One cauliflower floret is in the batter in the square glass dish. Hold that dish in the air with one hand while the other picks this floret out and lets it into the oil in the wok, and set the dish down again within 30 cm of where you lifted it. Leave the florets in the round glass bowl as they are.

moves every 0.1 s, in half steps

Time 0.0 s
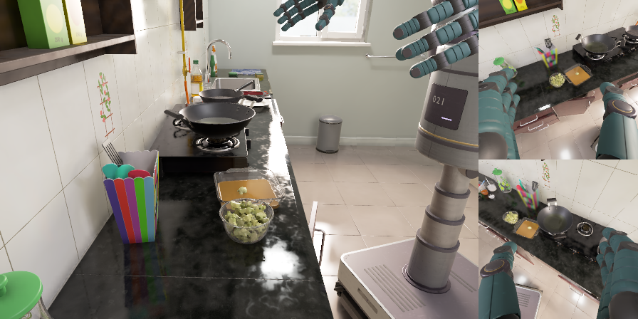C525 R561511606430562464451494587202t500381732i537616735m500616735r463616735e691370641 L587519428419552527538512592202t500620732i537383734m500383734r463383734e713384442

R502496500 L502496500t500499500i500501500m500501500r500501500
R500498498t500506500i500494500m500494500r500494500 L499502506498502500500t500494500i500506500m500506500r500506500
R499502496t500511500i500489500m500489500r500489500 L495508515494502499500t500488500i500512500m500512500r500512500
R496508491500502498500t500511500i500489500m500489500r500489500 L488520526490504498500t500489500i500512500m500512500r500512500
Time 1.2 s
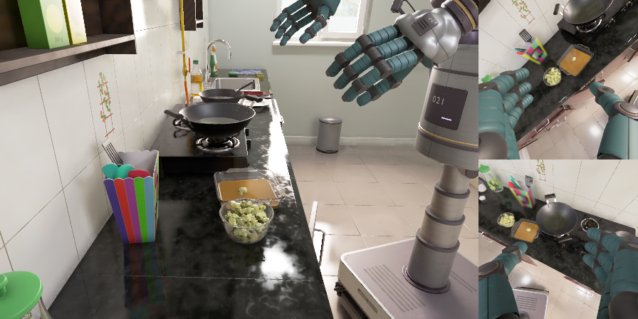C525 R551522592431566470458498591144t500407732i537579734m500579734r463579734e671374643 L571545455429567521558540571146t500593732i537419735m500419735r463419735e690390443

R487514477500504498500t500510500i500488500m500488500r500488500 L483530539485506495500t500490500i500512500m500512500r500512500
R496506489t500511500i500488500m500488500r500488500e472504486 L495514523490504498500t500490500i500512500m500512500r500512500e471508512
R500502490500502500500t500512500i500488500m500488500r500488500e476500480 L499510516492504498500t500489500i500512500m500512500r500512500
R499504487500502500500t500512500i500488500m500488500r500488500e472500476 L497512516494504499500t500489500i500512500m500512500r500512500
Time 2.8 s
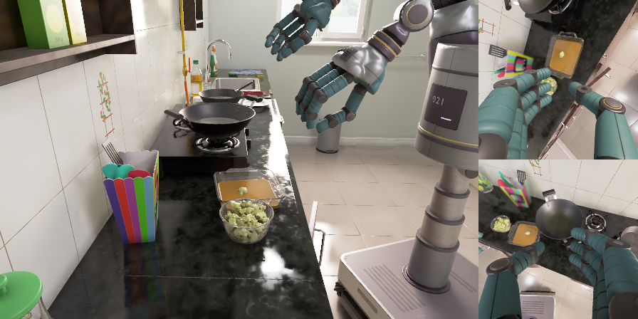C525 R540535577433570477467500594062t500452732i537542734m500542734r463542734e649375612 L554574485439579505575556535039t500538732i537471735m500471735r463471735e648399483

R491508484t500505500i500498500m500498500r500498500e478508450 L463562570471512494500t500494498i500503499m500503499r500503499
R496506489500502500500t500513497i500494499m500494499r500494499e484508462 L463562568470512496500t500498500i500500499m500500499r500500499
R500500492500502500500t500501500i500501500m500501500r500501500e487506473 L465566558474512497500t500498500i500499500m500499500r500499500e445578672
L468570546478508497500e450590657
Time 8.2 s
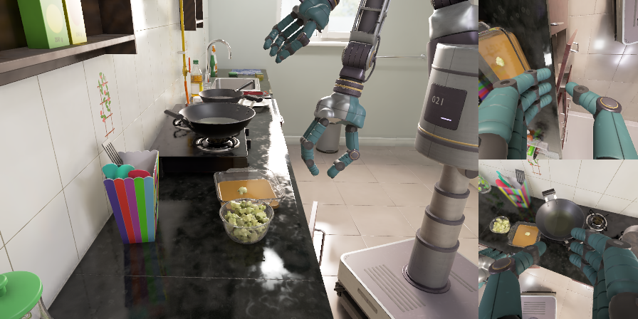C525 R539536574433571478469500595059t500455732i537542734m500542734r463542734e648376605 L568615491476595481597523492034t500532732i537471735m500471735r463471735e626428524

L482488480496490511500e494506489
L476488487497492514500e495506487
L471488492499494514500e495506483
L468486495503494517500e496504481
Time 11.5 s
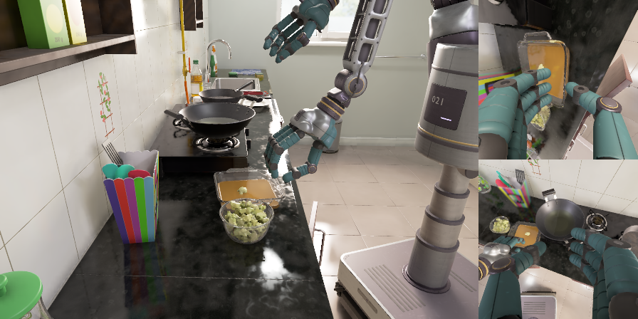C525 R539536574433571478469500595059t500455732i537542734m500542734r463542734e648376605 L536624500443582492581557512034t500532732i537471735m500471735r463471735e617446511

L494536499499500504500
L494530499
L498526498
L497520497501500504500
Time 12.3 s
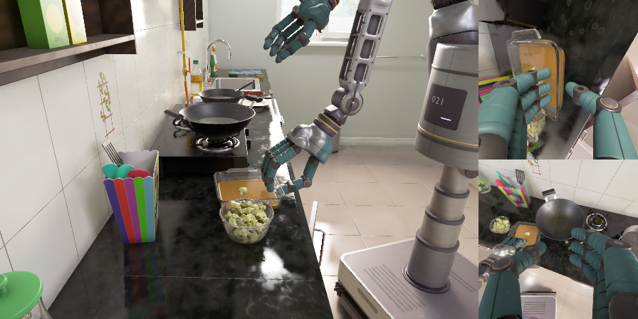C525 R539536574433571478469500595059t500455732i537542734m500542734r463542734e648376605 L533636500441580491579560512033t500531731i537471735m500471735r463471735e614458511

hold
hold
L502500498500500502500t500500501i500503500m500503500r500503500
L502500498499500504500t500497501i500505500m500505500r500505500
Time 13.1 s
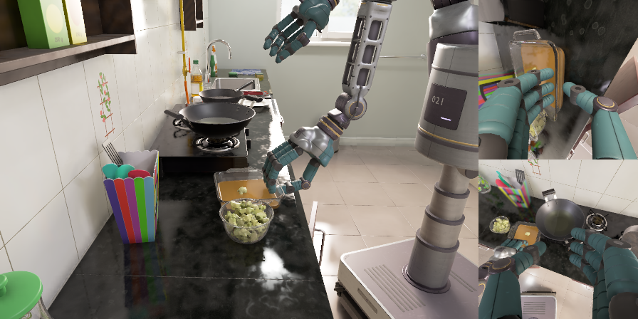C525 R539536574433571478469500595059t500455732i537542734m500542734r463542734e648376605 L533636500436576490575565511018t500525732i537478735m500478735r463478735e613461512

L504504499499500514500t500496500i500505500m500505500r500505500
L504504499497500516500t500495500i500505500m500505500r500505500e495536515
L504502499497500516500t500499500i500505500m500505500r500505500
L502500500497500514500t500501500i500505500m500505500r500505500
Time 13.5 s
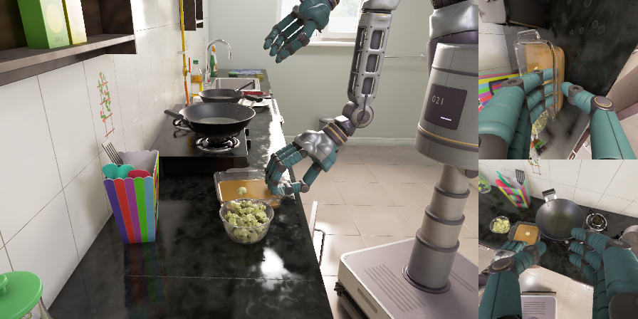C525 R539536574433571478469500595059t500455732i537542734m500542734r463542734e648375605 L534637500429569489568572510008t500520731i537484735m500484735r463484735e612466514

L502500498499500512500i500505500m500505500r500505500
L500500498500500510500i500505500m500505500r500505500
L502502498t500497499i500502499m500502499r500502499
L502502498499500504500t500487496i500506497m500506497r500506497
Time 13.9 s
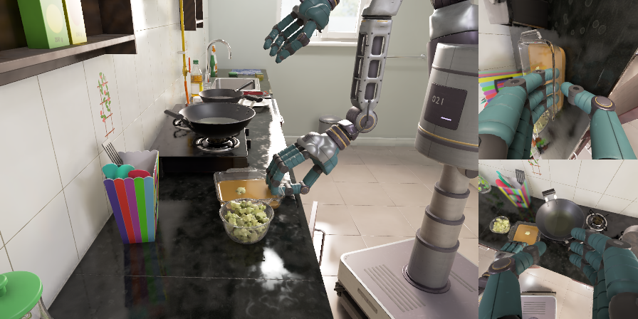C525 R539536574433571478469500595059t500455732i537542734m500542734r463542734e648375605 L534637500425565489564576510005t500520731i537487735m500487735r463487735e612470514

Lt500479491i500511495m500511495r500511495
Lt500477490i500513494m500513494r500513494
Li500514494m500514494r500515494
hold
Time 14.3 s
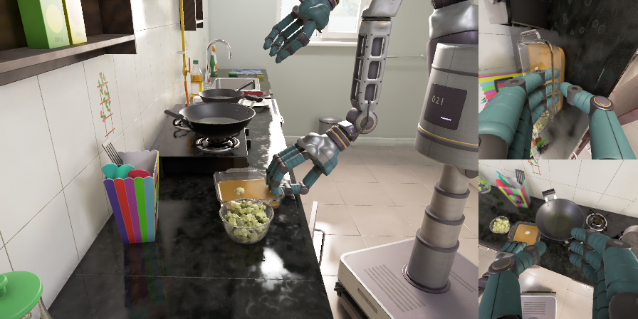C525 R539536574433571478469500595059t500455732i537542734m500542734r463542734e648375605 L534638500425565489564576510002t500517730i537487734m500487734r463487735e612471514

L502496498500500502500
L502496498499500504500
L502494498498500508500
L504492499498500512500
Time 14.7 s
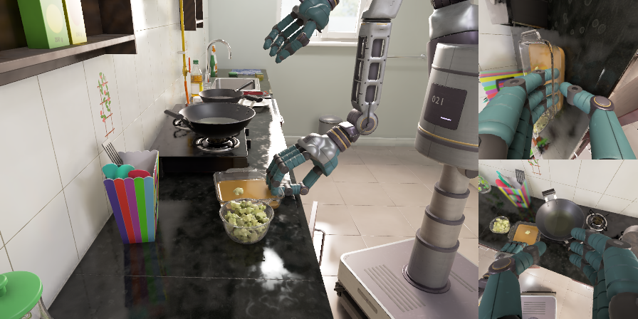C525 R539536574433571478469500595059t500455732i537542734m500542734r463542734e648375605 L534638500423563489562578509002t500517730i537487734m500487735r463487735e612471514

L504488499499500516500
L504484501498500520500
L502482500497500522500
R504498493500504500500e491504476 L504482501497500522500
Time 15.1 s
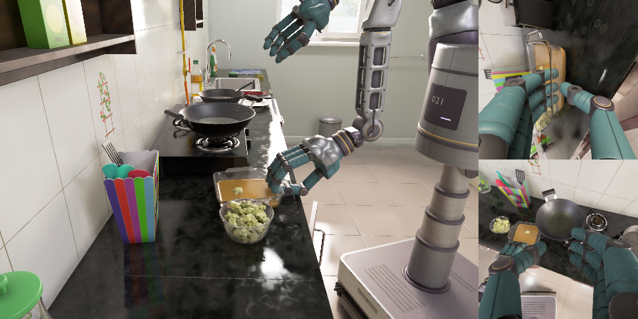C525 R539536574433571478469500595059t500455732i537542734m500542734r463542734e648375605 L534636500417554488554584508003t500517730i537486735m500486735r463486736e612477516

R499500484499508496500e491504453 L506474499497500522500
R494502470497512493500e493506425 L504454499498500520500i500516493m500517493r500517492
R492502461496516489500e496508403 L502434498498500520500
R488504450497522487500e498512385 L498416498498500518500
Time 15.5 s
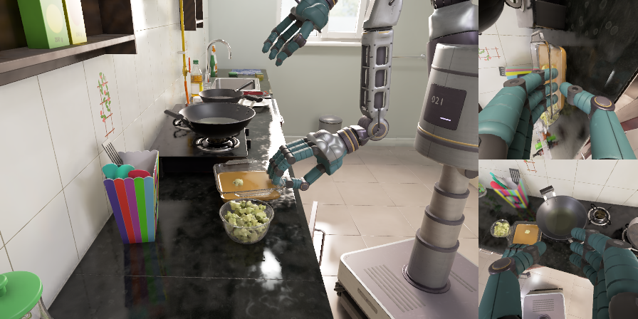C525 R536538568437575482479505598059t500455732i537542734m500542734r463542734e648376593 L535627500413547487547588507004t500518730i537485736m500485736r463485736e612476517

R485506444497526485500e496518383 L501406496497502514500
R482512439495528485500e495526390 L500404490497508514500
R481512437495530483500e488530410 L499410484499516514500
R481514437495530483500 L499432477499524512500
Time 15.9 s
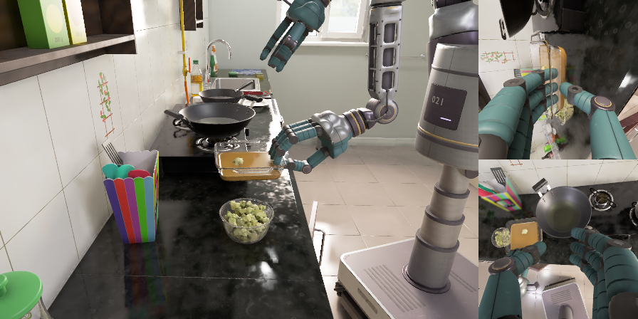C525 R532542556445583492502510599059t500455732i537542734m500542734r463542734e648380572 L535609498411545495545589503004t500518730i537485736m500485736r463486736e613461515

R481512435494528482500 L496454472499530512500t500479492i500517492m500517492
R481514437494528482500 L498468471499530512500
R480512439494528482500 L498472471499530512500
R480512439491528484500 L498470471499530512500
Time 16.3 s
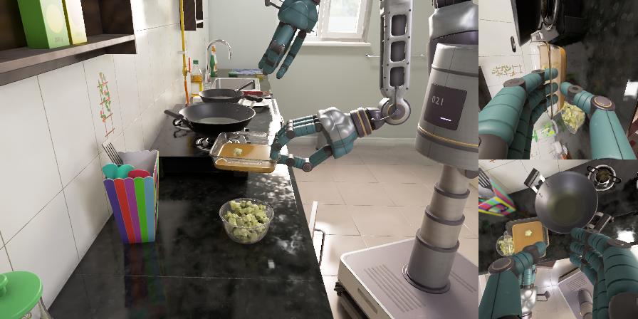C525 R527546543457590501527512596059t500455732i537542734m500542734r463542734e642386564 L534604493412544515544590493004t500518730i537486736m500485736r463486736e614456504

R482514441491528484500 L500472471500530510500
R480514441491526484500 L500472473500530510500
R478514440491526484500 L500472473500530510500e499524455
R479516443490528481500 L498472473502530509500e499528455
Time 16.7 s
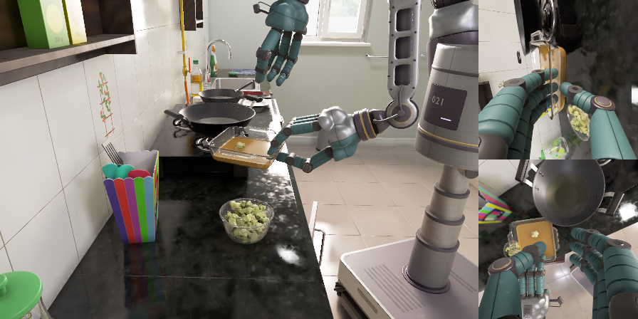C525 R523550529470595505549511586059t500455732i537542734m500542734r463542734e631395561 L533600488418545535541589482004t500518730i537485736m500485736r463486736e615456495

R479516443490528481500 L498472473502530509500
R477514444489526483500 L498470473502530511500t500480492i500518491m500518491
R478514442489526483500 L498470473504528511500
R478516442489528483500 L498472473504528509500
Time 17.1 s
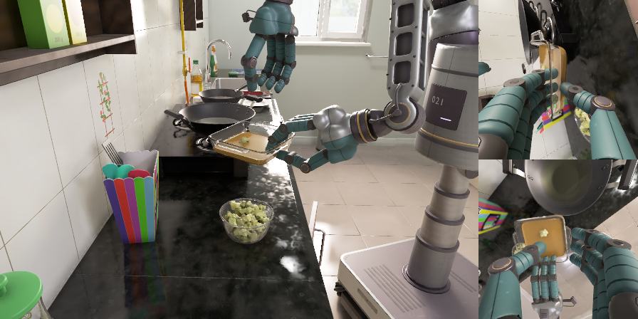C525 R518554516486599505568506573059t500455732i537542734m500542734r463542734e616409562 L533596483428545553536589474004t500518730i537486736m500486736r463486736e616458487

R477518444489528483500 L497472475504528509500
R479528446489526485500 L499474477504526509500
R481538453491524486500 L500476482506522509500
R489550467492516490500e445598507 L499480485506518509500
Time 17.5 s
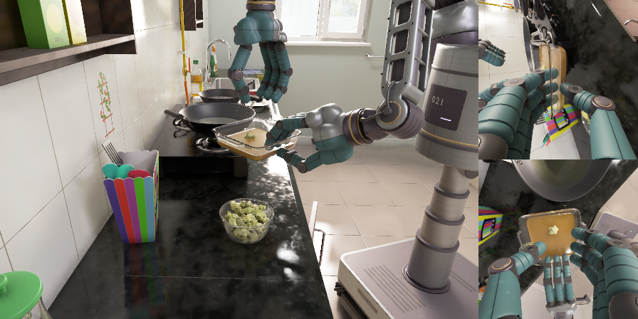C525 R514561505500600502582499557059t500455732i537542734m500542734r463542734e603429560 L532592478440545566530589467004t500518730i537486735m500486736r463486736e616462480

R494552482493508496500e453578519 L500482490507514508500
R499542496496504501500e469552520 L501484494507508508500
R503524503e481532512 L502484498507504508500
R505508503 L504488499
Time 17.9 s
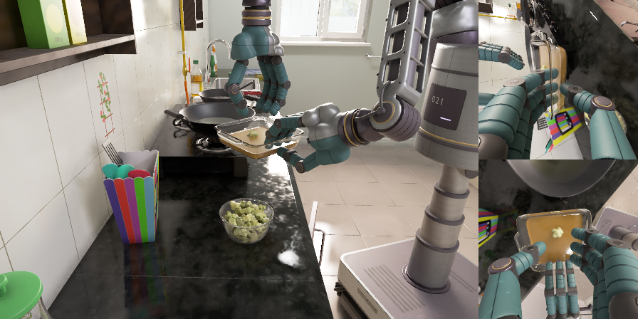C525 R513569503501600501584499555059t500455732i537542734m500542734r463542734e597439564 L532591477445545570528589465004t500518730i537486735m500486736r463486736e616465478

R503500503 Lt500481493i500517492r500518491
hold
hold
L502490502509500508500
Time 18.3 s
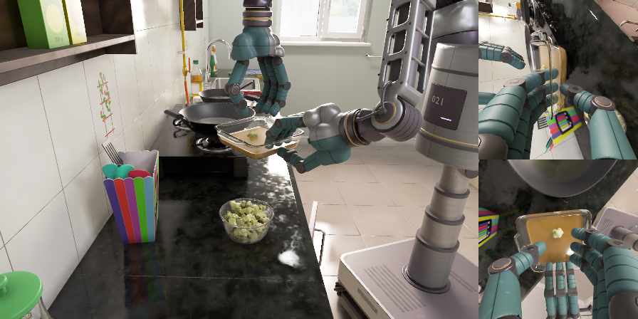C525 R513569503500600500583499555059t500455732i537542734m500542734r463542734e597438564 L532591477444544570527590465004t500518730i537486736m500486736r463486736e616465477

L502490502
hold
R503494505
L504490501509500506500
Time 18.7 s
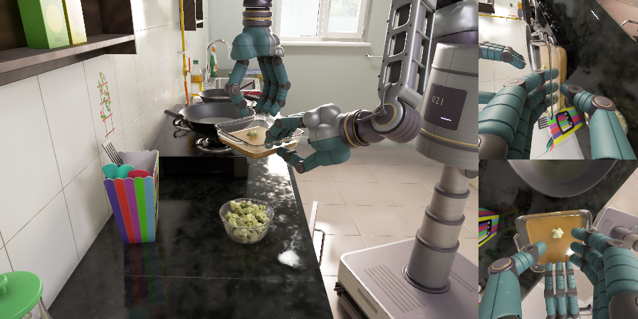C525 R513569504500600500583500555059t500455732i537542734m500542734r463542734e597438564 L532591477444543570527590466004t500518730i537486736m500486736r463486736e616465477

R501496504
hold
R503496503
R503498503498502500500 L503492503
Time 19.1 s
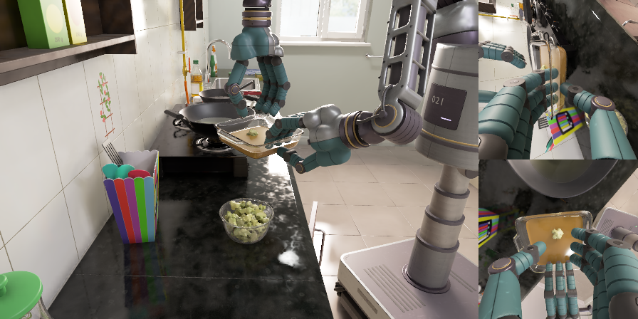C525 R513569504500600500584500555059t500455732i537542734m500542734r463542734e597438565 L532591477444543571527590467004t500518730i537486736m500486736r463486736e617466476

R501504504498504500500 L503492503509500508500
R497512505500510500500e485538501
R493522505500516502500e479548504 L502490500507500506500
R491532504500518502500e479554504
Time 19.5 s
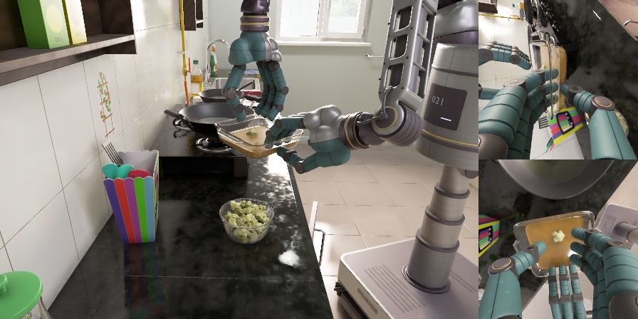C525 R511574504500600500588500547059t500455732i537542734m500542734r463542734e595442566 L532591477443542571526591467004t500518730i537486736m500486736r463486736e617467476

R491538506500518500500e479562504 L503490503t500482494m500518491r500518491
R493538505500514500500e481562504
R497538503500508502500e482556508
R502534502e483552511 L504492501
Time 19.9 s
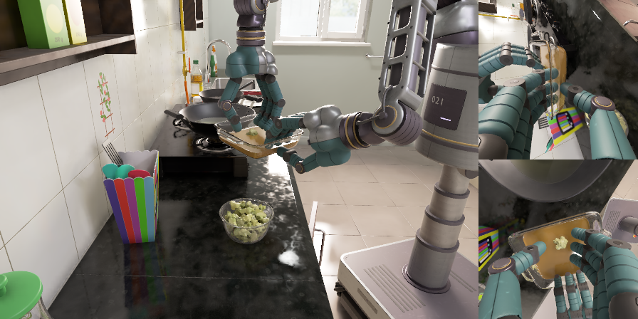C525 R509583504501600501592499539059t500455732i537542734m500542734r463542734e591452568 L532591477443542571526591467004t500518730i537486736m500486736r463486736e617466476

R503530503e485546511
R506526501498500502500e488542508
R504520501e489540504
R504512501t500499500e492536500
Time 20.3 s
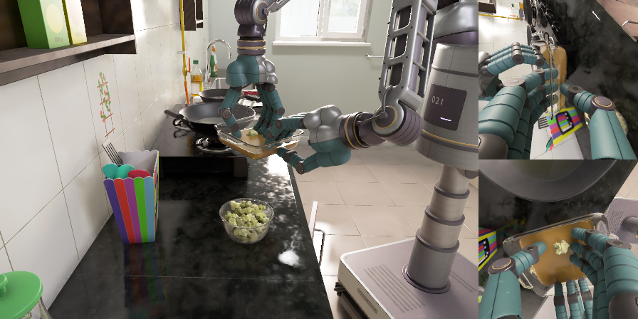C525 R509589504500600500592500539059t500455732i537542734m500542734r463542734e589457571 L532591477444542571527591467004t500518730i537486736m500486736r463486736e617466476

hold
hold
Lt500482494i500518491
hold
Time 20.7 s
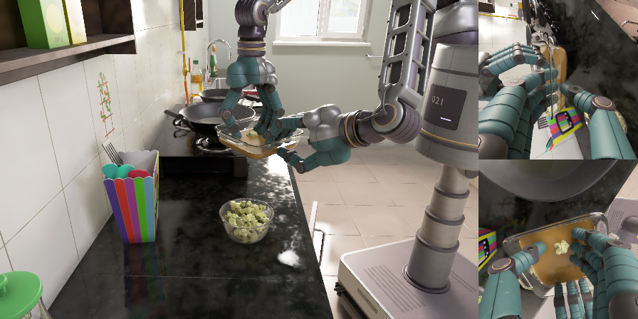C525 R509589504500600500592500539059t500455732i537542734m500542734r463542734e588458572 L532591477444543570527590466004t500518730i537486736m500486736r463486736e617466476

Rt500505500i500495500m500495500r500495500
Rt500510500i500490500m500489500r500489500
Rt500511500i500489500m500489500r500489500
Rt500511500i500489500m500489500r500489500
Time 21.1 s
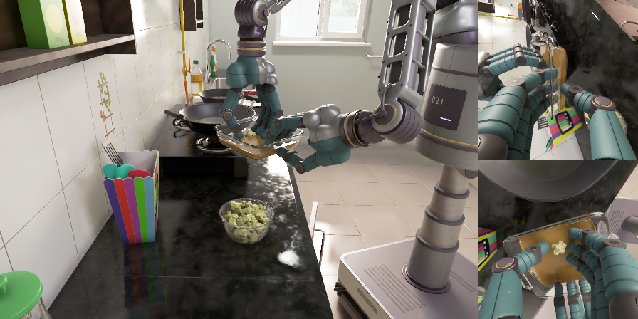C525 R509589504500600500592500539040t500464732i537533734m500532734r463532734e588458572 L532591477444543570527590466004t500518730i537486736m500486736r463486736e617466476

Rt500511500i500489500m500489500r500489500
Rt500511500i500489500m500494500r500489500
Rt500502499i500501500m500498499r500501500
Rt500506498i500500499m500493498r500500499
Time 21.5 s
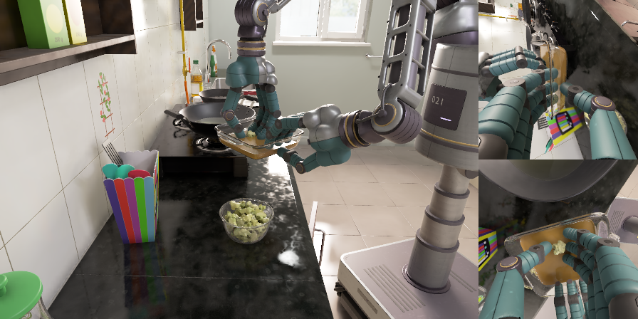C525 R509589504500600500592500539033t500469733i537523734m500531736r463523734e588458572 L532591477444543571527590466004t500518730i537486736m500486736r463486736e617466476

Rt500506498i500499500m500492498r500499500 L502490502510500508500t500483495i500519491m500519491
Ri500498500
Rr500498500
hold
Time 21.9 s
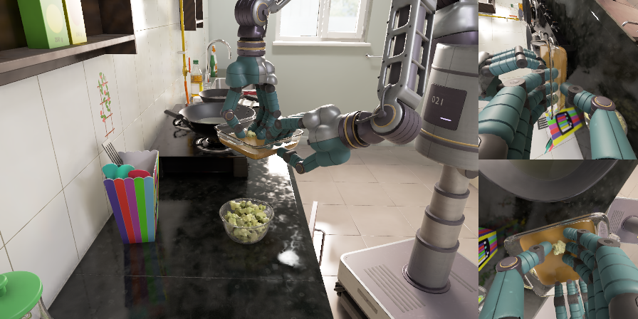C525 R509589504500600500592500539033t500469732i537523734m500530735r463522734e588458572 L532591477444543571527590466004t500519730i537486736m500486736r463486736e617466476

hold
R505488503
R505474503
R505454503
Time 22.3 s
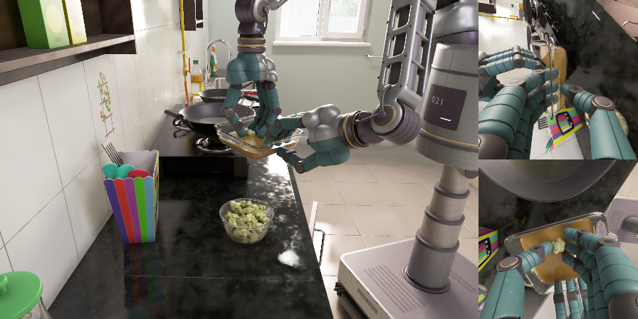C525 R509586504500600500592500539026t500472731i537523734m500527735r463522734e589456572 L532591477444542571527591467004t500519730i537486736m500486736r463486736e617466476

R503440503
R502426502 L506492501509500508500r500519490
R501426506502496500500t500502500i500499500m500498500
R497436516506488501500t500500501m500499501r500499501
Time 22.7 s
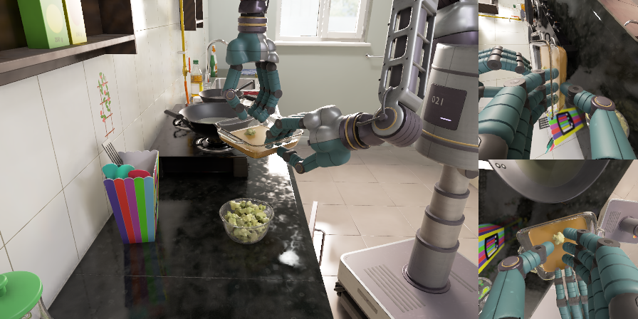C525 R508572505499600500591501542019t500475731i537523734m500523734r463522734e590448574 L532591477443541572525591468004t500519730i537487736m500487736r463487735e617467475

R497464514506490501500t500502501i500496501m500497501r500497501
R500488508t500503501m500496501
Rt500501500i500501500m500499500r500499500
R504498501500500500500t500504499i500499499m500497499r500497499
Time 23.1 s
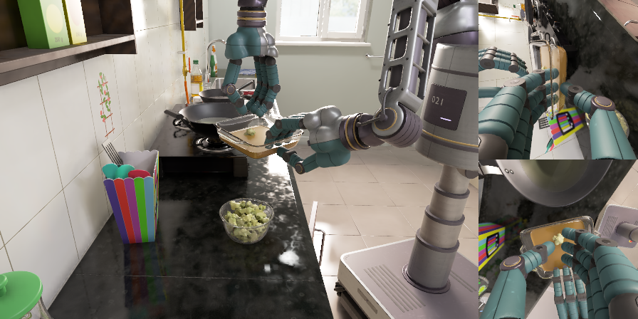C525 R508569507498600502590500544015t500477732i537521735m500520735r463520735e591447574 L532591477443541572526591468004t500519730i537487736m500487736r463487735e617467475

Rt500502500i500498500m500499500r500499500
Rt500501500m500499500
Rt500498500i500501500m500502500r500503500
Rt500492501i500507500m500508500r500508500
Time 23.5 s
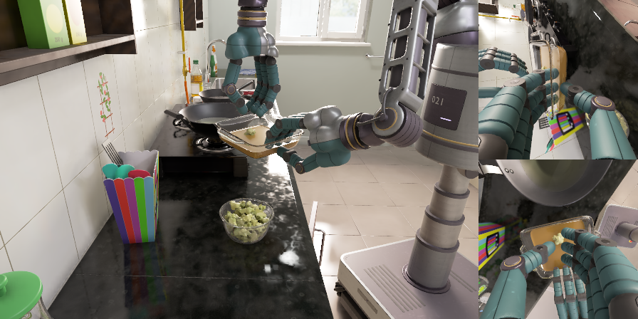C525 R508569507498600502590500545014t500478732i537520734m500520735r463520735e591446574 L532591477443541572526591468004t500519730i537487736m500487736r463487735e617467475

Rt500487500i500513500m500513500r500513500
Rt500483500i500516500m500516500r500516500
Rt500483500i500517500m500517500r500517500
hold
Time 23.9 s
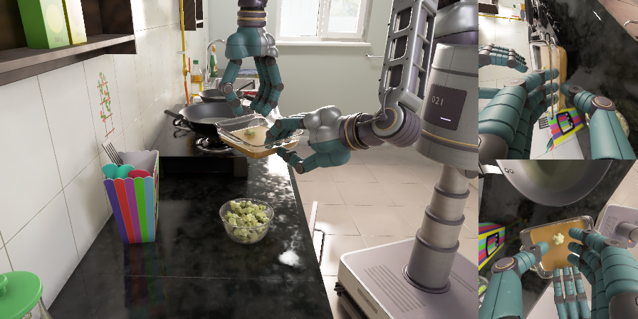C525 R508569506498600502590500545052t500459732i537539735m500539735r463539735e591446574 L532591477443541572526591468004t500519730i537487736m500487736r463487735e617467475

Rt500493500
hold
hold
hold
R504506501498504500500
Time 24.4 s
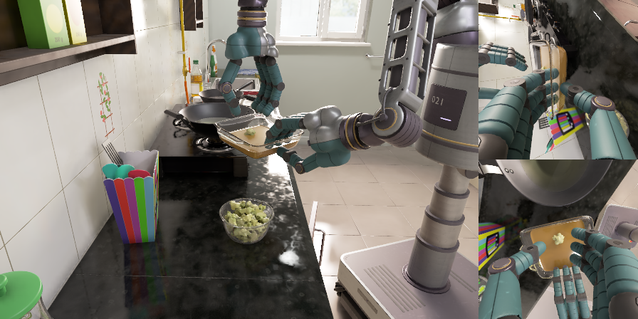C525 R508569506498600502590500544060t500455732i537543735m500543735r463543735e591446574 L532591477443541572526591468004t500519730i537487736m500487736r463487735e617467475

R505520497498508500500
R503538495498512500500
R502546492496514499500
R503548495496512499500
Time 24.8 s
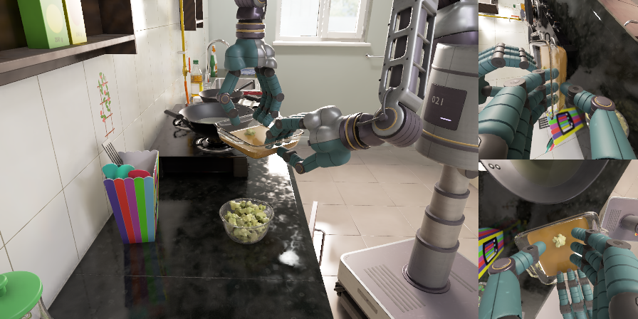C525 R508579505500600500593500536060t500455732i537543735m500543735r463543735e589452573 L532591477443541571526591468004t500519730i537487736m500487736r463487735e617467475

R504544499498508500500
R503536503
R503532503
R503526503 L504490501
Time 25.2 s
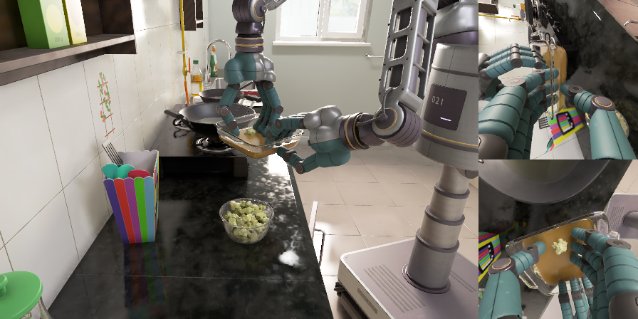C525 R508586504501600500594499533060t500455732i537543735m500543735r463543735e588458572 L532591477443541571526591468004t500519730i537487736m500487736r463487735e617467475

R506520501
R503508503
R503502503 Lt500476490i500515493m500515493r500515493
hold
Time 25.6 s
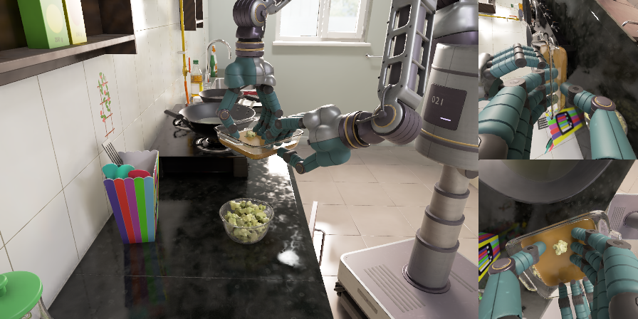C525 R508589504500600500594500534060t500455732i537543734m500543735r463543735e588460571 L532591477444543571527590467005t500519730i537486736m500486736r463486736e617466476

hold
Rt500502500i500498500m500497500r500497500
Rt500508500i500492500m500491500r500491500
Rt500512500i500488500m500488500r500488500
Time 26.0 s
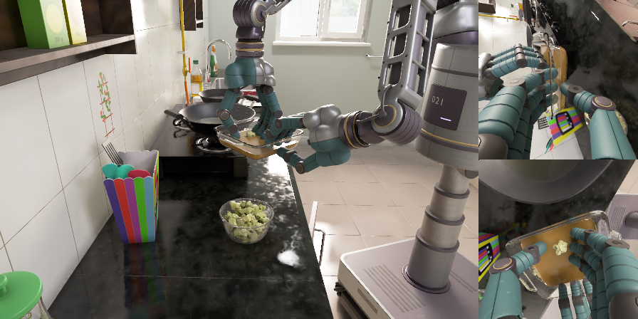C525 R508590504500600500594500534050t500459732i537538734m500537735r463537735e588460571 L532591477444543571527590467005t500518730i537485736m500485736r463486736e617466476

Rt500512500i500488500m500488500r500488500
Rt500512500i500488500m500488500r500487500
Rt500512500i500488500m500488500r500487500
Rt500501500i500499500m500499500r500499500
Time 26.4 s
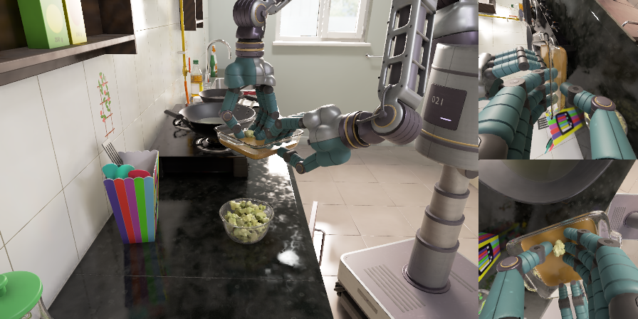C525 R508590504500600500594500534023t500472732i537523735m500523735r463522735e588460572 L532591477444543571527590467005t500518730i537485736m500485736r463486736e617466476

Rt500504499i500498499m500498499r500498499
Rt500505498i500498499m500497499r500498499
Rt500505499
hold
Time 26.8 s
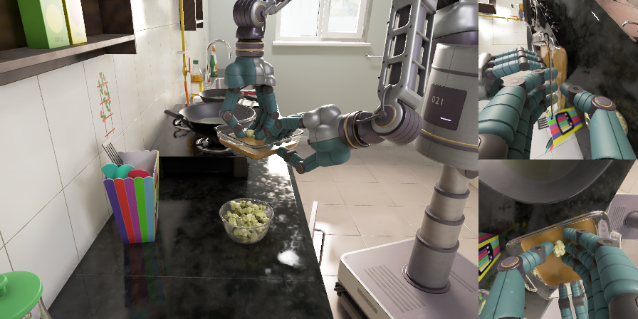C525 R508590504500600500594500534021t500474731i537522734m500524734r463521734e588460572 L532591477444543571527590467005t500518730i537485736m500485736r463485736e617466476

hold
hold
R506486501
R506472501
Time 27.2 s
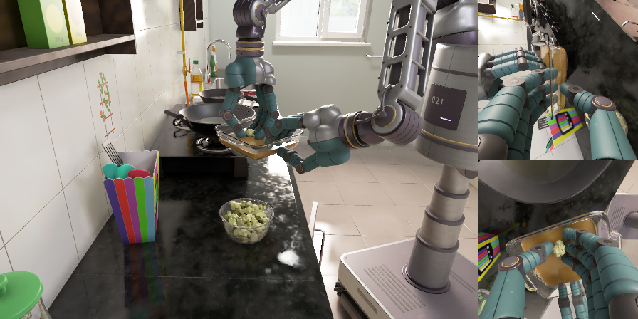C525 R508588504500600500594500534022t500474731i537521734m500524735r463520734e588459572 L532591477444542571526591467005t500518730i537485736m500485736r463486736e617466476

R506452501
R504436501
R503424503500498500500
R500424508502496500500e508478490
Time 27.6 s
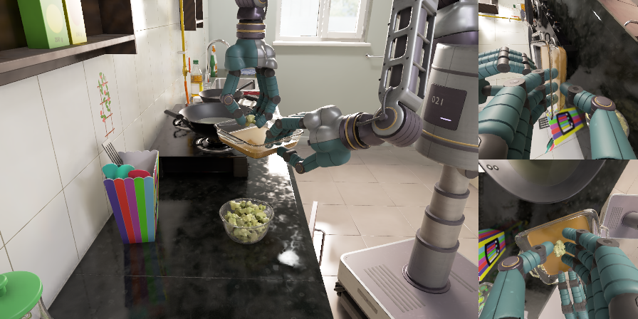C525 R508577504499600500594501534022t500474731i537521734m500524735r463520734e589452574 L532591477444541572526591468005t500518730i537485736m500485736r463486736e617467475

R496436518505486503500
R492452527509478504500
R489474534513472507500
R488492538513470507500
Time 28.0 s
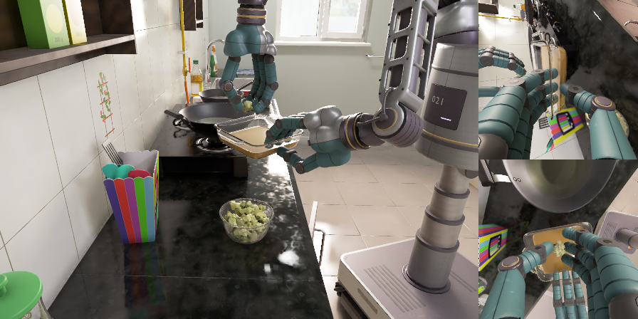C525 R505568511494600506586502550022t500474731i537521734m500524735r463520734e591445574 L532591477443541572526591468005t500518730i537485736m500485736r463486736e617467475

R488498538513470507500
R486498538514470509500
R488496538514470509500
R490498539512470509500 Lt500478491i500517492m500516492
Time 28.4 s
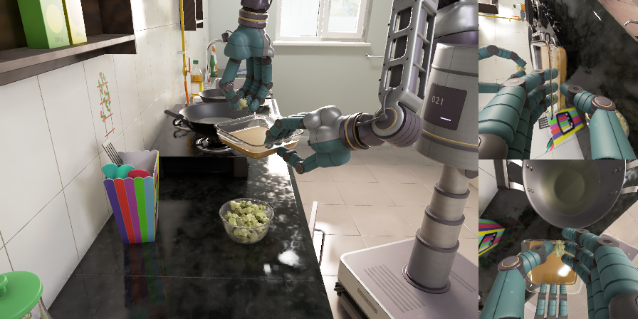C525 R501568519486598514572500569022t500474731i537521734m500524735r463520734e592442576 L532591477443541572526591468005t500518730i537485736m500485736r463486736e617467475

R487498540512470509500
R487498540512470509500
R490498539512470509500
R490498539512470509500
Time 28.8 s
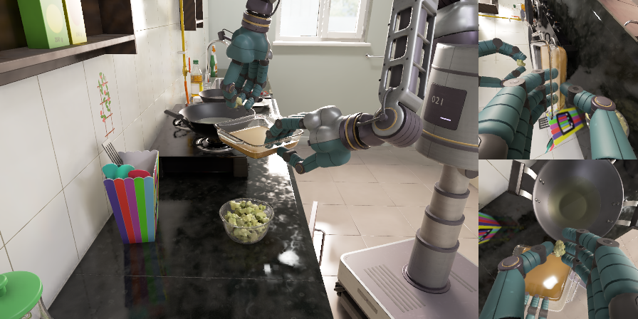C525 R498569527476595519554497584022t500474731i537521734m500524735r463520734e593437579 L532591477443541572526591468004t500518730i537485736m500486736r463486736e617467475

R490496539513470507500
R488498538513470507500
R487498540512470509500
R489500543512470509500
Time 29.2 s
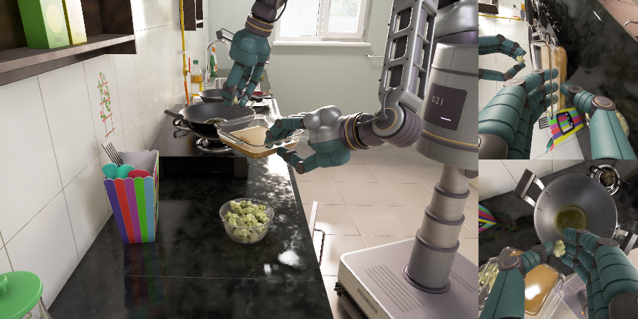C525 R494569534467592521536492593022t500474731i537521734m500524735r463520734e594433583 L532591477444541572526591468005t500518730i537485736m500486736r463486736e617467475

R489498541512472509500
R487496540512472509500
R487498540512470509500e503492507
R487498540512470509500
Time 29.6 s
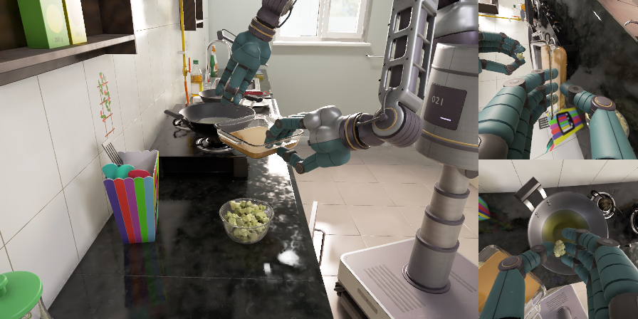C525 R490570543455587520512484598022t500474731i537521734m500524735r463520734e596428587 L532591477444541572526591468005t500518730i537485736m500486736r463486736e617467475

R490506539513472507500
R490514537513474507500
R491528533511476506500
R492538529509478506500
